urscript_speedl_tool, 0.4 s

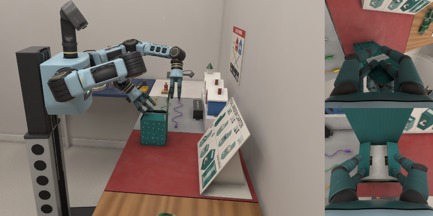R -54 488 1320, 72 69 -7, -11 1 -99, 65, tips 19 -41 131, 19 40 131, -19 40 130, -19 -40 130. L 74 423 1340, -4 87 -50, -9 -50 -86, 5, tips 19 11 131, 19 -11 131, -19 -10 131, -19 10 131. Base. Camera 1466, 1 34 94, 100 -2 0

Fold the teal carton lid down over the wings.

speedl(in_tool([-0.015, -0.002, 0.004, 0.00, 0.00, 0.00]), a=5) # right
rq_move(106) # right
set_thumb([0.000, 0.000, 0.000]) # right
set_index([0.000, 0.000, 0.000]) # right
set_middle([0.000, 0.000, 0.000]) # right
set_ring([0.000, -0.002, 0.003]) # right
speedl(in_tool([-0.110, -0.009, 0.017, 0.00, 0.00, 0.00]), a=5) # left
rq_move(243) # left
set_thumb([0.000, 0.000, 0.000]) # left
set_index([0.000, 0.000, 0.000]) # left
set_middle([0.000, 0.000, 0.000]) # left
set_ring([0.000, 0.000, 0.000]) # left
set_base([0.000, 0.000, 0.000])
